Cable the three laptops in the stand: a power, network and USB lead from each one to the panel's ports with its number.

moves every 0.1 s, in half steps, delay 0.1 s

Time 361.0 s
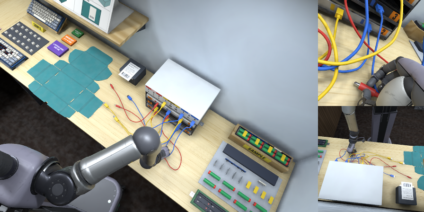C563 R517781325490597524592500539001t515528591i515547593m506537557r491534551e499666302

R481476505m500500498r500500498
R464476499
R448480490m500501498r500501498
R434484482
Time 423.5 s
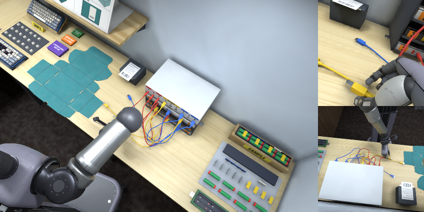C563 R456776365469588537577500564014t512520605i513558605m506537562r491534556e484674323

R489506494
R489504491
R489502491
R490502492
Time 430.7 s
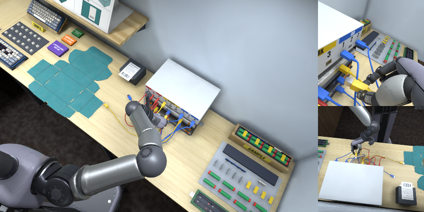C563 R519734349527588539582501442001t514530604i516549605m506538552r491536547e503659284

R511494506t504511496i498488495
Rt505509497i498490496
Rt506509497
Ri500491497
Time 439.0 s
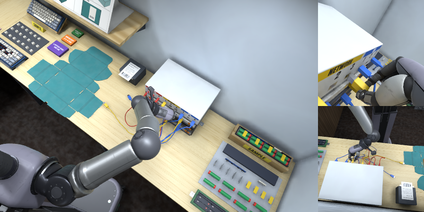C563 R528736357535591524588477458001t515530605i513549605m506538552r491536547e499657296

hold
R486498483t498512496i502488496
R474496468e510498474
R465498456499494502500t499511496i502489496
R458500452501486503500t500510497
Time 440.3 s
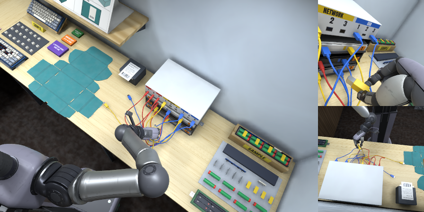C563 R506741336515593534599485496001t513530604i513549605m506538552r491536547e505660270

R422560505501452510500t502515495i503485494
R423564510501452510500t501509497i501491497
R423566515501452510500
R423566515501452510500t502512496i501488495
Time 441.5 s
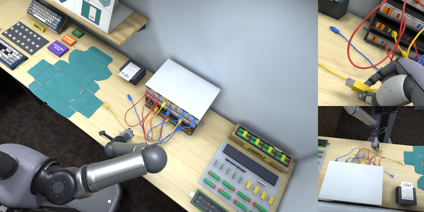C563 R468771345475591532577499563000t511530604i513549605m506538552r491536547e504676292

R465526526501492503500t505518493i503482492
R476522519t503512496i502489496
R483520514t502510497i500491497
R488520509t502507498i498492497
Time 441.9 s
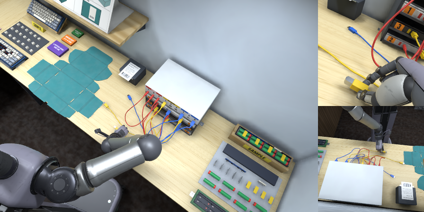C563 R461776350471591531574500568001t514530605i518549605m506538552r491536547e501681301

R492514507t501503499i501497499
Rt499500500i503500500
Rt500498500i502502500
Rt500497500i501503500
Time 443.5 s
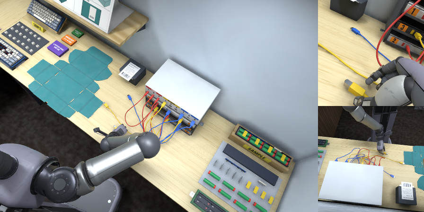C563 R459776351471590531573500568015t513520605i513558605m505536562r491534556e500681303

R500494500
hold
hold
hold
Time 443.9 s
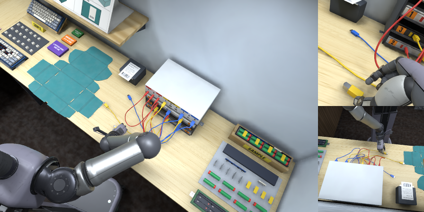C563 R459774352471590531573500568015t513520605i513558605m505536562r491534556e500680302

hold
hold
R497500501
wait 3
R501500503494502506500t500506500i500495500
R502502505490502515500
R505504507485504524500t500503500i500496500
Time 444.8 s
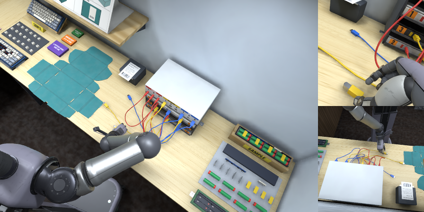C563 R459774352470590531573501568014t513521605i513558606m505536562r491534556e500679302

R505506507482504529500t500508498i500493498m500500499r500500499
R505506507478506531500t500501500i500498500m501500500r501500500
R504506509477506533500r501500500
R504506509480506532500m500500501r500500501
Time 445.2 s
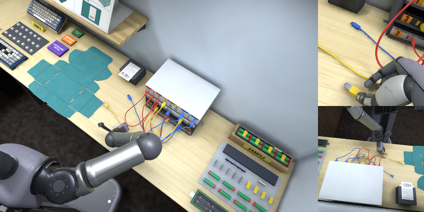C563 R460775353458588523574519565003t513528604i513551605m505536562r492534555e501676300

R502504508483504527500r499500500
R502506505488502518500
R501508503
R499512502497500505500
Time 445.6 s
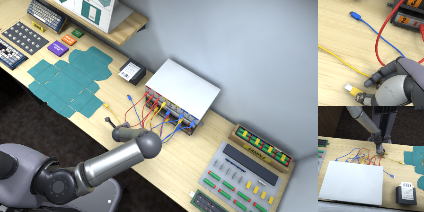C563 R460776354444582515571537560006t513526605i513552606m505536563r491534556e500673301

R499514502
R498510499
R498506499
hold
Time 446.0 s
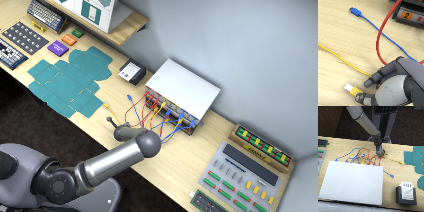C563 R460778354442580514570540560006t513526605i513552606m505536563r491534555e500674302

Rt498500499
Rt498501499
hold
R496502498498500499500
R494502494496500503500t498501500
R492500493t497501500
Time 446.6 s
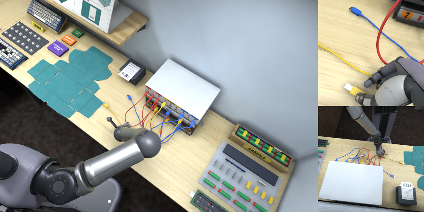C563 R460779354442580514570540559006t514526604i513552606m505536563r491534555e500675302

R489500491
R489502491502500496500
R489502491507500492500
R490502490510500485500
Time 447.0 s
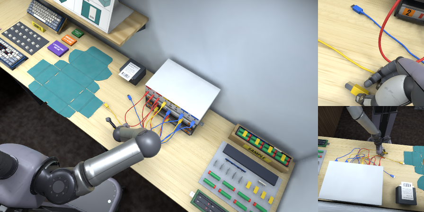C563 R459779353442580513569541559007t513525605i513552606m505536563r491534555e500675302

R488502489515502481500
R488504489521502475500t498502500i499501500e509540489
R486504488526500469500
R485504490528500465500t499503499
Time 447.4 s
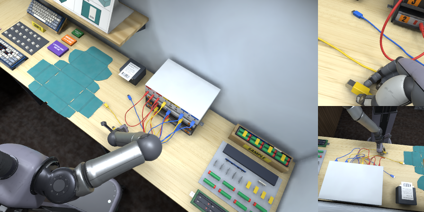C563 R458779351451585521573527562006t511525605i513552605m505536563r491534555e501679300

R487506491530500466500t500502499i499502500
R488504493524500472500t501502499
hold
Rt501501500
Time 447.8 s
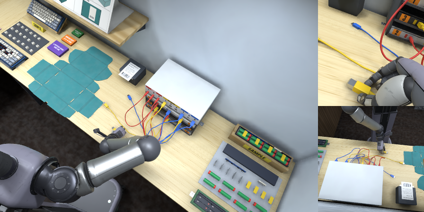C563 R457779351465588533576506565005t511527604i513552605m505537563r491534555e500686302

Rt502500500
hold
hold
Rt501499500
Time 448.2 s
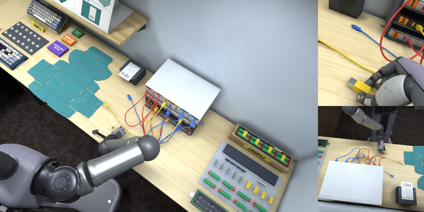C563 R456780350468588535576502565005t513527604i513553605m505537563r491534555e500687302

Rt500503500i500497500
Ri501496500
Ri501495500
Rt500503499i501495499m500500499
Rt501511496i502488495m500500498r500500498
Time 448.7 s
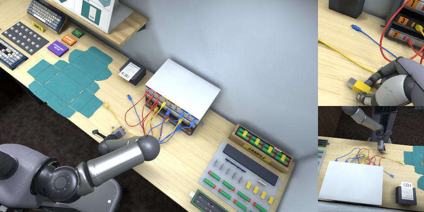C563 R456780350468588536576501565004t513528604i513552606m505537563r491534555e500687302

Rt502520492i503481491m500500497
Rt502521491i503480491r500500497
Rt502521491m500500497
Rt502515495i502487495r500500498
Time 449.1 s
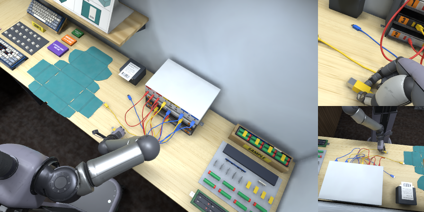C563 R456780350468588535576502565002t513529604i514550605m505537560r491534553e500687302

R500492500t501508498i497492497m500500497r500500498
R498484499t503510497i497489496r500500498
R498470499t503509497i499492497m500500497r500500498
R498462499501504498500t503510497i501492498r500501498e508482486
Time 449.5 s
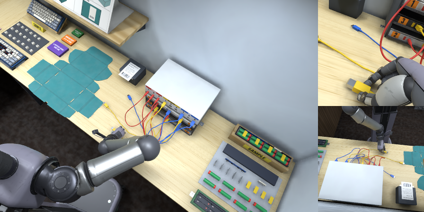C563 R456779350468588535576502565003t512528604i513550605m505537557r491534551e500687302

R496466498501514498500m500500498r500501498
R496476498500528500500m500500498r500501498
R495486497500538500500
R493490496500544500500
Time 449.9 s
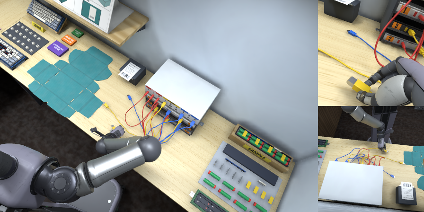C563 R456774350471588538580501559003t514529604i513551605m505537555r491535549e501685301

R491492491501548498500t501508498m500501499r500501499
R491490488501548498500
R490488485501548498500
R489486483500548500500
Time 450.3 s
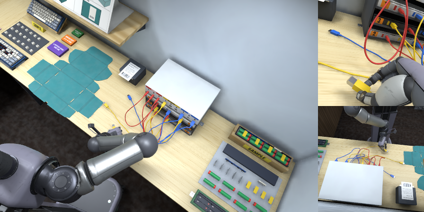C563 R456772349482588544593501536003t514529604i513551605m505538553r491536547e498689306

R489484478500548500500
R488480475500548500500
R490476472501548498500
R491472470499550497500
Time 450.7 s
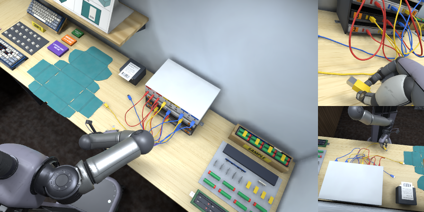C563 R455770346495588548600501509003t514529604i513551605m505538553r491536547e494694309

R496468466498548499500e485512515
R501464464498548499500e490492518
R514454462500548500500e494470515
R530446462501548498500t500510496i501490496e508446507
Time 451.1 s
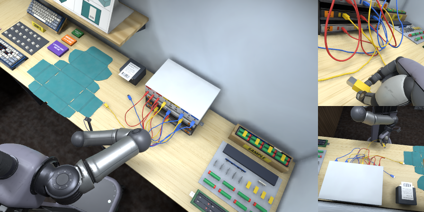C563 R455765340508588547598501481003t514529604i513551605m505538553r491536547e492696312

R557436467501546498500e523416487
R584430476499540497500t501512496i502488496
R603430491498532499500t501515495i502486495e538374443
R614436504500524500500t501512496i502488496m500500499e535374428
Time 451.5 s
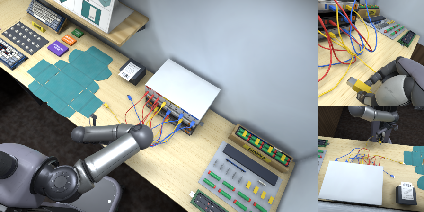C563 R463755335521588543590500456003t513529604i513551605m505538553r491536547e495685310

R620440518500518500500t501510497i502490497e530398416
R621446528500514500500t501512496i502488496
R624452536500510500500t501508497i502491497
R624458541i501491497
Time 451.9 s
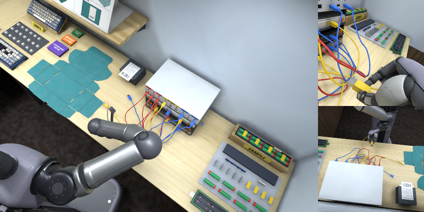C563 R483745337526588540584500445003t513529604i513551605m505538552r491536547e501667297

R623460545500504500500t501510497i501490496
R623464547t501512496i501488496
R622466549t501515495i502486495
R614468549t502517494i503484494
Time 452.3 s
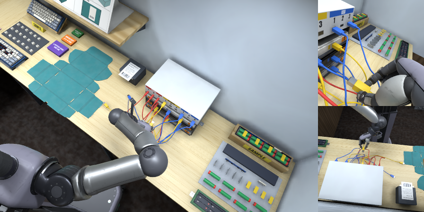C563 R505739344526588539582501443003t513529604i513551605m505538552r491536547e505664284

R598474542t502519493i503482493
R575480534t502520492i504480491
R546486521501502498500
Rt501516494i503482493
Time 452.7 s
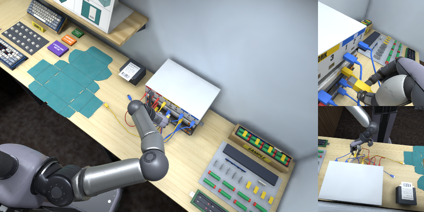C563 R522734351526588539582501443002t514530604i513551605m505538552r491536547e505664282

R505496503t501510496i502489496
Rt501508497i502491497
hold
hold
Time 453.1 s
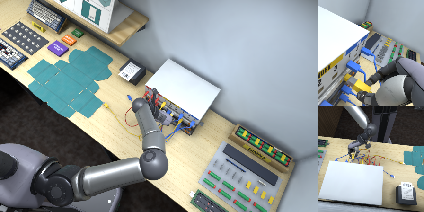C563 R525733353527588539581501442003t513529604i513551605m505538552r491536547e505664283

hold
R501504510495500497500
R505510519489500494500
R508510523489500496500
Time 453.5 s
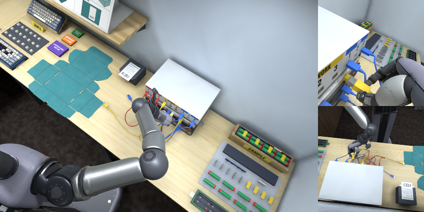C563 R525734353528588539581500442003t514529604i514551605m505538552r491536547e505663284

R506508522490500497500
R506502517
R507500516
hold
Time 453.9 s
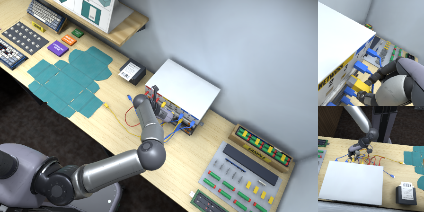C563 R527736356529590533581495442003t514529604i514551605m505538552r491536547e503663290

hold
hold
hold
R500498500
R502498501
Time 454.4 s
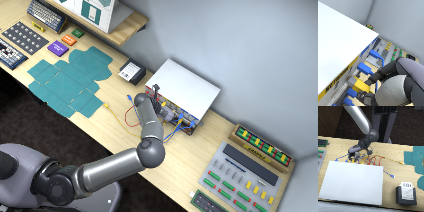C563 R528736358529590533581495442003t514529604i514551605m505538552r491536547e502663291

R504498502
R503498504
R502498505
R502496505
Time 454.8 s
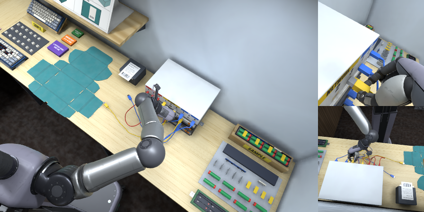C563 R529736358529590533581495442003t514529604i514551605m505538552r491536547e502663291

R502498505
R502498505
hold
R501498503t502511496i501489496
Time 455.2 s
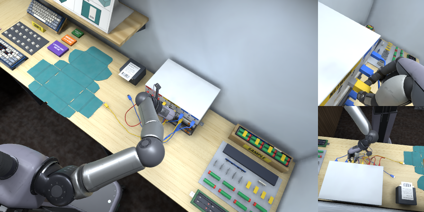C563 R529735359529590533581495442003t513529604i514551605m505538552r491536547e502663292

Rt502513496i501487495
Rt502515494i502485494
R499498502t503518493i503483493
Rt503520492i503481492
R499500502507502495500t505529486i506472485m500500501
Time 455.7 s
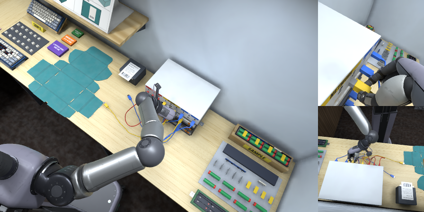C563 R529735359529590533581495442002t513529603i513551605m505538552r491536547e502663292

R499500502519502486500t505531484i506470483
R497502501529502477500t506532483i507469482
R498502504536502472500
R498504504539504471500t506531483
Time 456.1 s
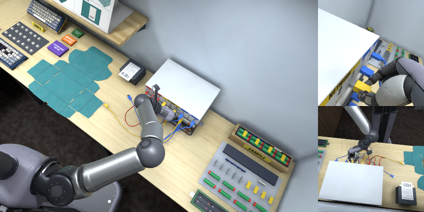C563 R529735359534586538581494441001t513530604i513550605m505538553r491536547e503664292

R500504504540504469500e504524505
R499504506540504469500
R499504506540502469500
R501502510539502471500
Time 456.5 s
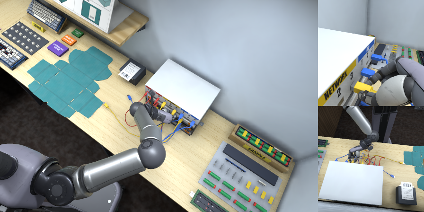C563 R530736360549568555578494438001t512530603i513551605m505538553r491536547e503667292

R501504510538502473500t504529485i506470484m500500499
R502502513531502476500t503523490i505476489r500500499
R505500516520502484500t503523490
R509500521509502491500t504526488i505472486
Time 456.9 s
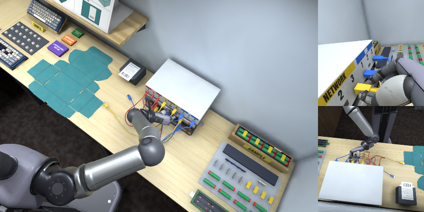C563 R530736361558549565577495436001t512531603i513551605m505538553r491536547e503671295

R510500524504504497500t505529485i506469483
R510500524t506531483i507466481
R511500522i507466480r500500501
hold
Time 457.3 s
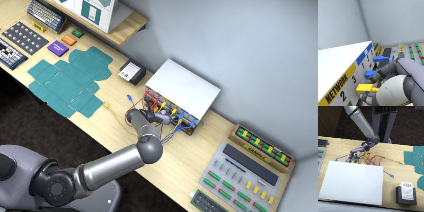C563 R530736362562542567575495434001t510531603i513552605m505538552r491536546e502672297

hold
hold
R503500504
R498500492i507466481m500500501
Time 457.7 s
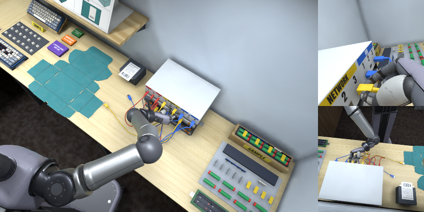C563 R531736362562542566574496433000t509532603i513552605m505538552r491536546e502672298

R498500492t506522490i505474487m500500502r500499502
Rt504505498i502490496m500499506r501498505
Rt502493501i499503500m500499508r500499505
Rt502491501i499505500m500499507r500499505
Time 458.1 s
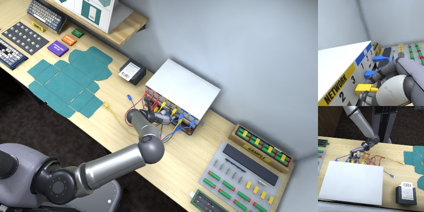C563 R530736361562542567575496434002t511530603i514552605m505537556r492535549e503671296

Rt502491501i499505500r500500507
Rt501495501r500499507
R498500499t500499500i500501500m500500502r500500506
Rt500501500r500500504
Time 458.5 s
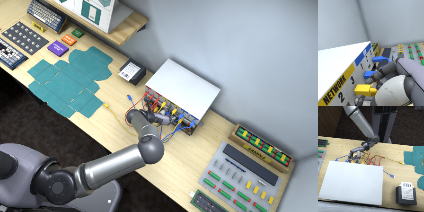C563 R530736361562542567575496434012t513521604i513557605m505536561r492533556e503671296

R497494496i500499500
R496488495r500500501
R495478493m500501500r500501500
R491468488r500501499
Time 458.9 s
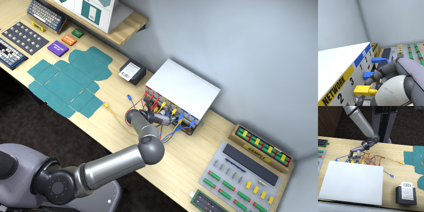C563 R530735361562542567575496434011t513523604i513556605m505536562r492533558e503671295

R486460481r500500498
R478460479500498500500t500498500i500502500r500500498
R462470486497490501500r500500498
R446486498496480503500
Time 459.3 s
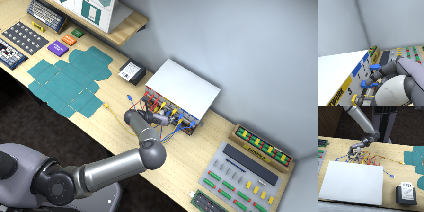C563 R528730358561542567575496434011t513522604i513556605m506537562r492534557e504668291

R424498509495468504500r500500499
R407506515493460505500
R394506519492456507500
R388508521492454507500e493494512
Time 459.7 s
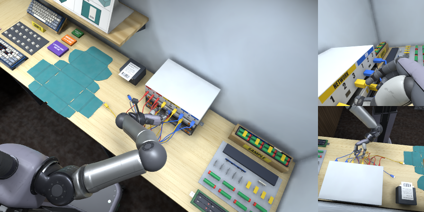C563 R515729359547546576586496449014t513521604i513558605m506537562r492534556e504666289

R387510522490454506500e492496518
R389512523490452506500
R389516523489452503500
R391520524489452503500
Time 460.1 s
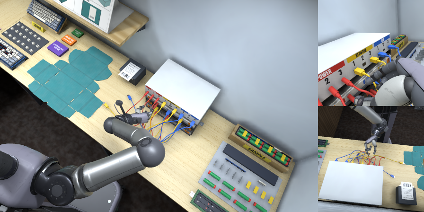C563 R496731363524551582596497474014t513521604i513558605m506537562r492534555e503665292

R392526525489452503500
R396530527489452503500
R400536527489452503500
R404542529488452500500
